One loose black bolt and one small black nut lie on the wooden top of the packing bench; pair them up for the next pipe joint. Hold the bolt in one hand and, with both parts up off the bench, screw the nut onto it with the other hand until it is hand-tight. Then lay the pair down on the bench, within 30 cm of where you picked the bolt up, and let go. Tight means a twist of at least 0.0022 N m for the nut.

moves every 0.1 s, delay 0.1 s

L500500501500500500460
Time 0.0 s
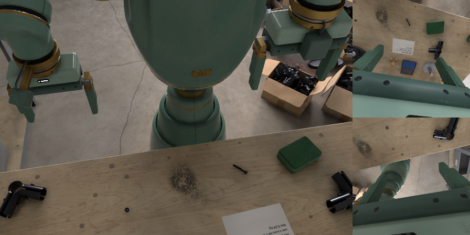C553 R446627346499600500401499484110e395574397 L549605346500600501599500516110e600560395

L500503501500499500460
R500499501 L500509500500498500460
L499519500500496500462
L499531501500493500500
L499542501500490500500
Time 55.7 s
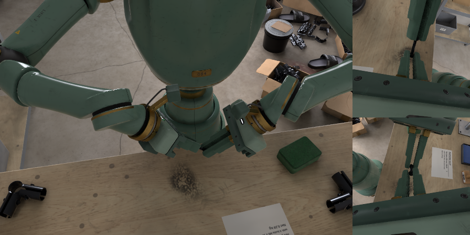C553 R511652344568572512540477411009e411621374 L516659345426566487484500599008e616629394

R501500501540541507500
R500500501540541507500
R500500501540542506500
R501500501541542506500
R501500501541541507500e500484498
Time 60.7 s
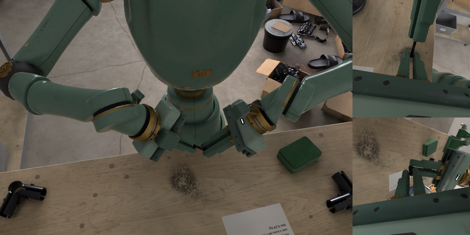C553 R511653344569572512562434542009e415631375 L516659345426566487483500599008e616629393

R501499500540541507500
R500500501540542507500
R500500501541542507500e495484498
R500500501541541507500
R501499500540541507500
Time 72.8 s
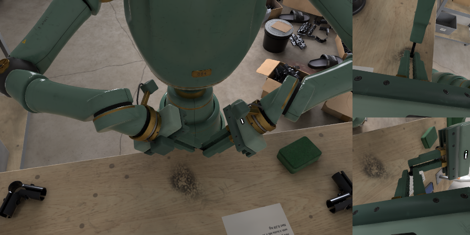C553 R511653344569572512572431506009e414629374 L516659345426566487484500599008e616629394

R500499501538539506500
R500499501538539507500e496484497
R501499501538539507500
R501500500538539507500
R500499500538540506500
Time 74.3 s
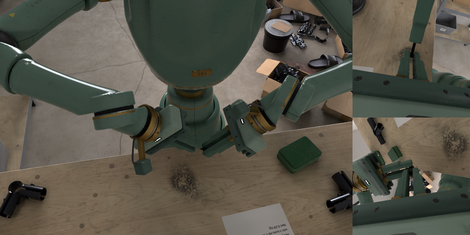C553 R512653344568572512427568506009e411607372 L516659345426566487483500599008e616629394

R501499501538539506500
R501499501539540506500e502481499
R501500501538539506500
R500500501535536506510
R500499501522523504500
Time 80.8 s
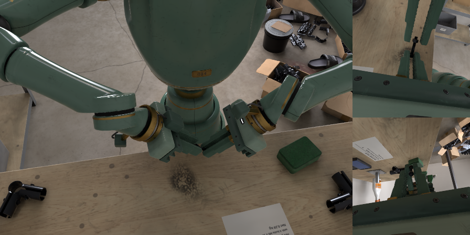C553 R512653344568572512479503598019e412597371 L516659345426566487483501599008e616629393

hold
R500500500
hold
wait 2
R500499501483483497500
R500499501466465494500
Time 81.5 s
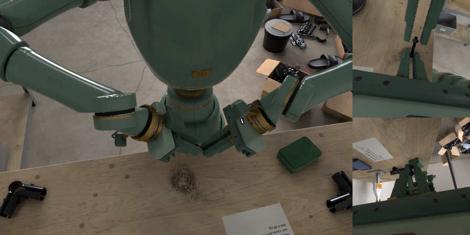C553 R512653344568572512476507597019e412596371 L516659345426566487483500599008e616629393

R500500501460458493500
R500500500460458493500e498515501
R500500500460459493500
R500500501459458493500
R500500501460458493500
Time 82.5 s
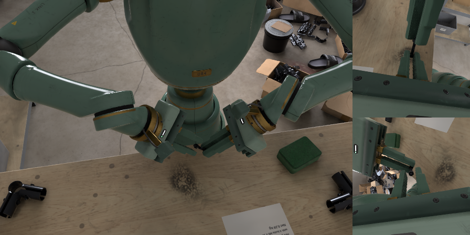C553 R512653344569572512460551424019e411614373 L516659345426566487483500599008e616629394

R500499501460459494500
R500500500459459493500
R500500500460459493500
R500500501460459493500
R500500501459458493500
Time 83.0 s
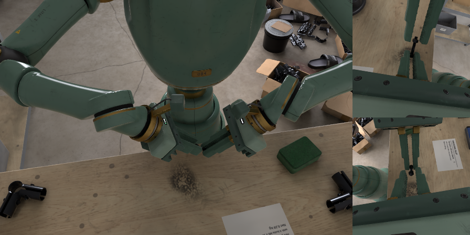C553 R512653344569572512529488405019e412621373 L516659345426566487483500599008e616629394

R500500501459458494500
R500500500459459494500e503510501
R500500500459459493500
R500499500459458493500
R500499501460458493500
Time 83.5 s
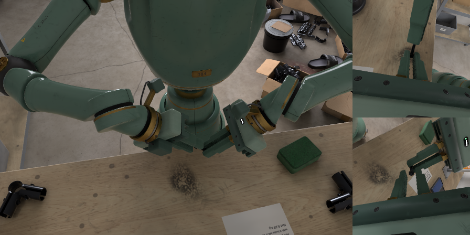C553 R512653344568572512573432496019e414628374 L516659345426566487483500599008e616629393

R500500501460458493500
R501500501462461494481
R501500500476476496500
hold
hold
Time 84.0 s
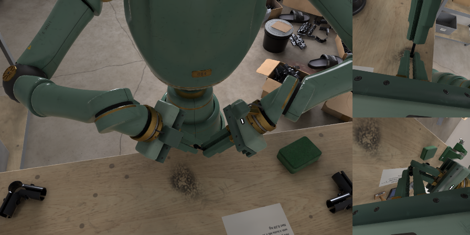C553 R512653344568572512543447573009e417635375 L516659345426566487483501599008e617629394

R500499501503503501500
R500499501517518503500
R500500501532534505500
R500500501539541506500
R500499500541541507500
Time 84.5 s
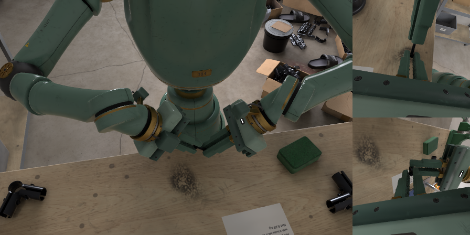C553 R512653344568572512566432533009e415632375 L516659345426566487484500599008e617629394

R500499500541541507500
R501499500540542507500
R500500501540542507500
R500500501540541507500e495484498
R500500501541542507500
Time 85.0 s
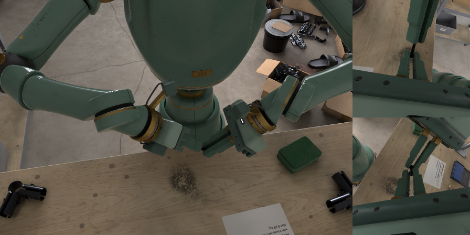C553 R512653344568572512558457430009e413625374 L516659345426566487484500599008e617629394

R500499500541542507500
R500499501540541507500
R500500501540541507500
R500500501540541507500
R500500500541542507500
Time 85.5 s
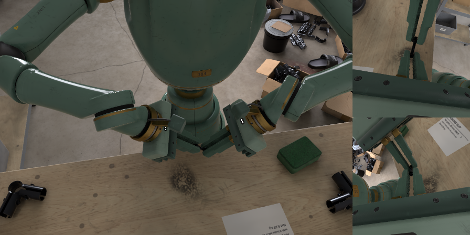C553 R512653344569572512485530406009e411618373 L516659345426566487484500599008e616629394

R500499500541542507500
R500499501540542507500e498483499
R501500501540541507500
R501500501540541506500
R500499501541542507500
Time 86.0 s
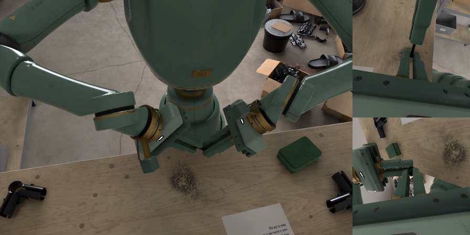C553 R512653344568572512429569487009e411610372 L516659345426566487483500599008e616629394

R500499501541542507500
R501499501540542507500
R501500501540541506500e502481499
R500500501540541506500
R500500500537539506510
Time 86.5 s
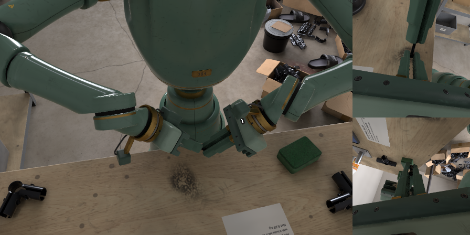C553 R512653344569572512447538576009e411601371 L516659345426566487483500599008e617629394

R500500500523524504500
R500499501508508502500
hold
hold
hold
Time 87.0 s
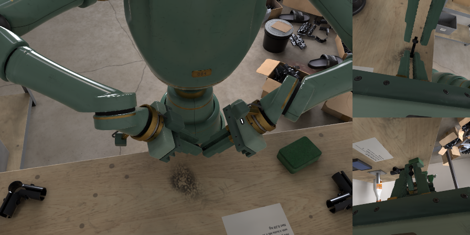C553 R512653344568572512480503598019e413596371 L516659345426566487483501599008e616629394

R500500500483482497500
R500500500466465494500
R500500500460459493500
R500499501460458493500
R500499501459458493500
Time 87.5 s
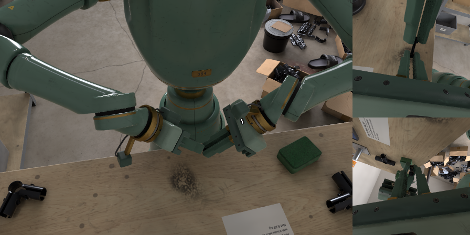C553 R512653344568572512439547564019e411602371 L516659345426566487483500599008e616629394

R500500500459458493500e499513501
R500500500460458494500
R500499501460459494500
R500500501460459493500
R500500501459458493500
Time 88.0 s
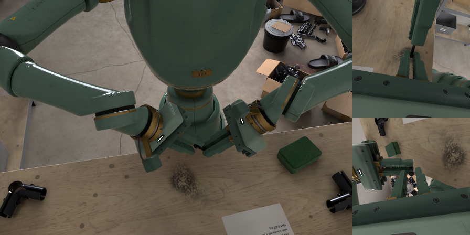C553 R512653344568572512437566460019e411610372 L516659345426566487483500599008e616629393

R500500500459458493500
R500499501460459493500
R500499501460458493500
R500500501459458494500e502510501
R500500500459459494500
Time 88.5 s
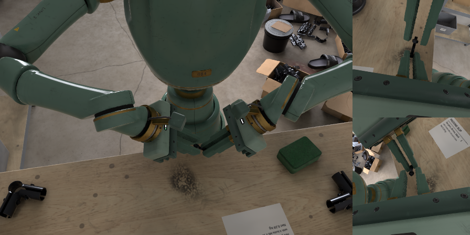C553 R512653344569572513506511401019e411619373 L516659345426566487483500599008e616629393

R501500500460459493500
R500500501460458493500
R500499501459458493500
R500499500459459493500
R500500500459458493500
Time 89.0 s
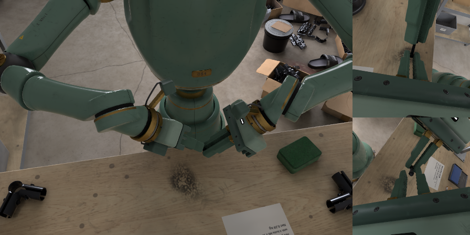C553 R512653344568572512568443453019e413626374 L516659345426566487483500599008e616629394

R500500501459458493500
R500500501459459493500e504510502
R500500501460459494500
R500500501463462494481
R500500500477476496500
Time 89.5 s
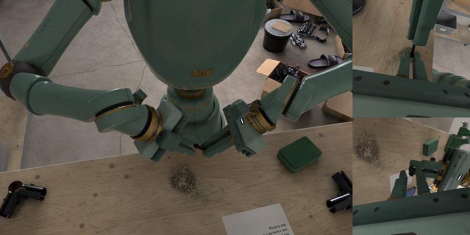C553 R512653344568572512554439558019e416632375 L516659345426566487483501599008e616629394

hold
R500499500499499500500
R500499501503503500500
R501499500517518503500
R501499500532534505500
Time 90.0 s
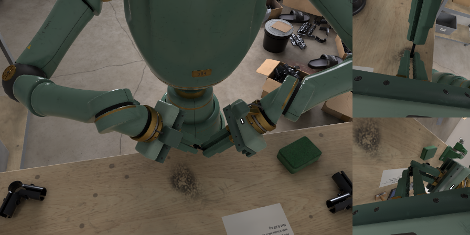C553 R512653344568572512545445571009e416634375 L516659345426566487483500599008e616629394

R500499500539541506500
R500500501540542507500
R500499501540541507500
R500499500541542507500
R500500500541542507500
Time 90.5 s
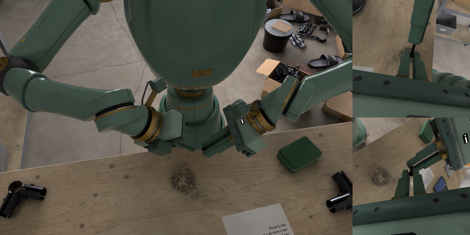C553 R512653344568572512571438467009e414628374 L516659345426566487483501599008e616629394

R500500500540541507500
R500500501540541507500
R500499501540542507500
R500499501540542507500
R500500500540541507500e497484498
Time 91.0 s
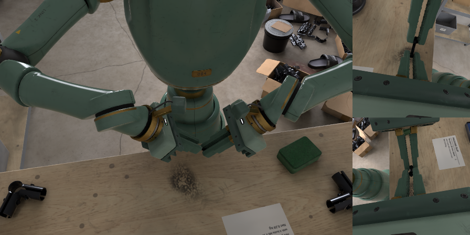C553 R512653344568572512517500401009e412621373 L516659345426566487484500599008e616629394

R500500500541542507500
R500500501540542507500
R500499501540541507500
R500499501540541506500
R500500501540542506500
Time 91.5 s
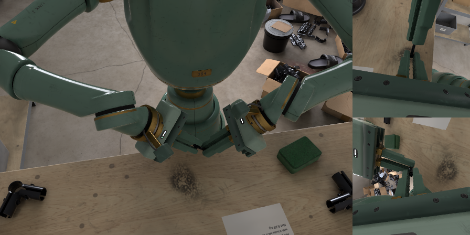C553 R512653344568572512449559437009e411613372 L516659345426566487484500599008e616629394

R500500501541542507500
R500499501541541507500e501482498
R501499501540541506500
R501499501540541506500
R500500501540541507500
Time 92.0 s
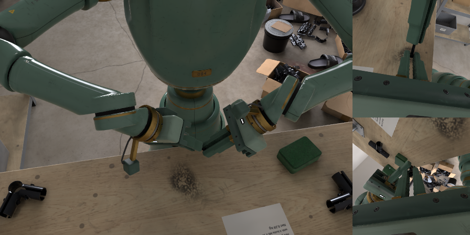C553 R512653344569572512434555551009e411605372 L516659345426566487484500599008e616629394

R500499501541542507500
R500499501538539506510
R501499501523524504500
hold
R500500500501501500500
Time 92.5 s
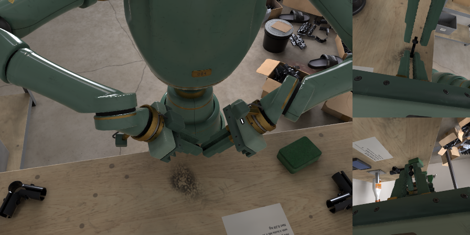C553 R512653344568572512479504598019e412598371 L516659345426566487483500599008e616629394

hold
hold
hold
R500499501482482497500e498504501
R500499501465464494500
R500500500460459493500
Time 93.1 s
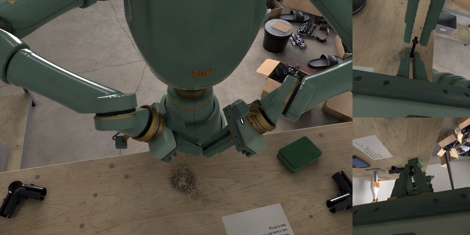C553 R512653344568572512469514594019e412598371 L516659345426566487483500599008e616629394

R499500500460459493500
R499499501460458494500
R500499501460459494500
R501500500460459493500e499513501
R500500500460458493500
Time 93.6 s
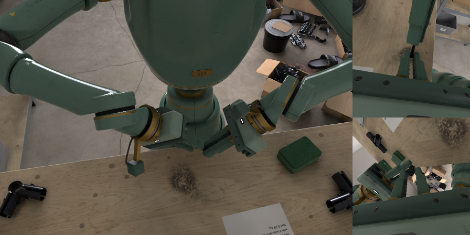C553 R512653344568572512427567514019e411608372 L516659345426566487483500599008e616629394

R500500501459458493500
R500500501459458493500
R500500501459458493500
R500499501459458493500
R500500500460459494500
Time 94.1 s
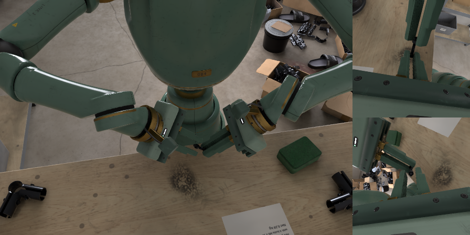C553 R512653344569572512467546417019e411616373 L516659345426566487483501599008e616629393

R500500500460459494500e502510501
R500499501460459493500
R500499501459458493500
R500500500459458493500
R500500500460459493500
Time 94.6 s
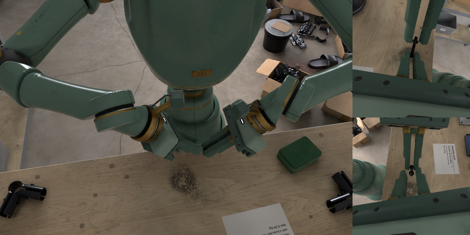C553 R512653344568572512544473414019e412623374 L516659345426566487483500599008e616629393

R500500501460459493500
R500500501459458493500
R500500501459458493500e504510501
R500500500459459493500
R500500500459459493500
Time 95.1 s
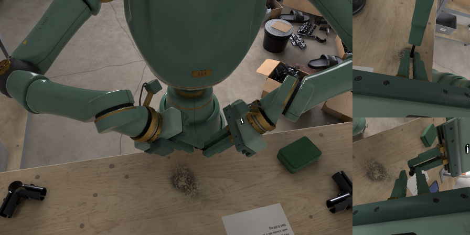C553 R512654344568572513572431507019e415630375 L516659345426566487483500599008e616629393

R500500501462461494481
R500500501476476496500
R500499500492492499500
hold
R500499501503503500500
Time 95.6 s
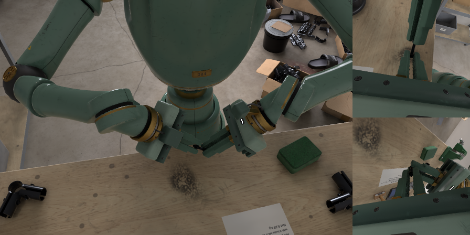C553 R512654344568572512544447572009e416635375 L516659345426566487483500599008e616629393

R501500501517518503500
R500500501533534506500
R500499500539540506500
R500500500540542507500
R500499501540542507500
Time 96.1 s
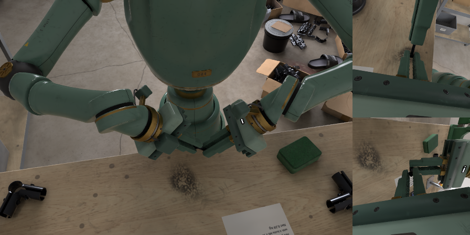C553 R512654344569572512569431522009e415631375 L516659345426566487483500599008e616629393

R500499501541542507500
R500500500541541507500
R500500500540542507500
R500500500540542507500
R500499501540541507500
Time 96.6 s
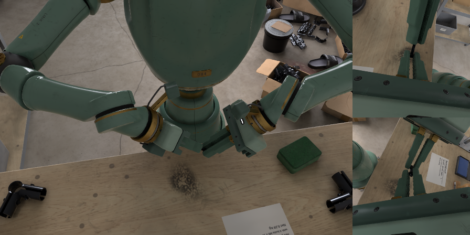C553 R512654344568572513558457430009e413624374 L516659345426566487483500599008e616629393

R500499501541542507500e497483498
R500500500541542507500
R500500500541542507500
R500500501540541507500
R500500501540542507500
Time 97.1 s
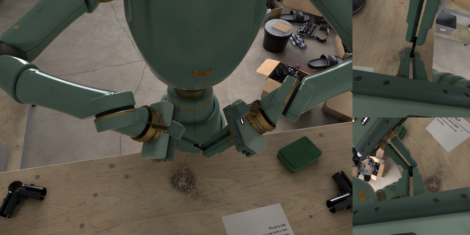C553 R512654344569572512477537410009e411616373 L516659345426566487483500599008e616629394

R500500501540541507500
R500499501541541507500
R500499501541541507500
R501500501541542507500e501482498
R500500501540542507500
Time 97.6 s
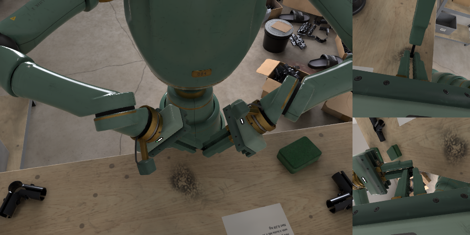C553 R512653344569572512428569498009e411609372 L516659345426566487484500599008e616629394

R500499501540542507500
R500500501540541507500
R500500501541541506500
R500500500538539506510
R500499500523524504500
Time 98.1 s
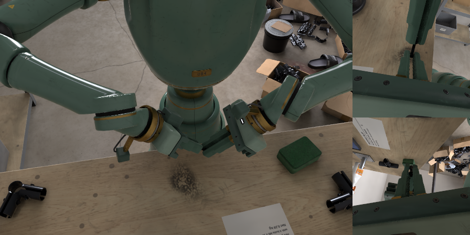C553 R512654344569572512460524588009e412601371 L516659345426566487483500599008e616629394

R500499500508508502500
R500499501
R500499501499500500500
hold
hold
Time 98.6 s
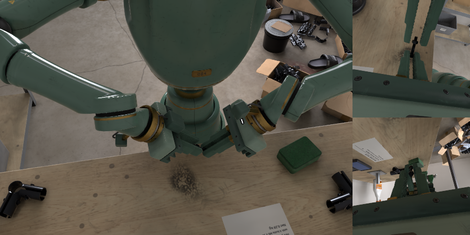C553 R512653344568572512480503598019e412598371 L516659345426566487483500599008e616629394

hold
R500500500483482497500e501505499
R500500500466464494500
R500499501460459493500
R500499501459459493500
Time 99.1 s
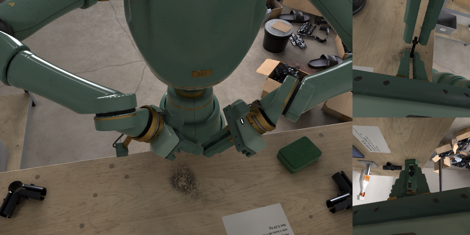C553 R512654344568572512455528585019e412601371 L516659345426566487483500599008e616629393

R500500501459458494500
R500500500460458494500
R500500500460458493500
R500500501460458493500e500512501
R500499501460459493500
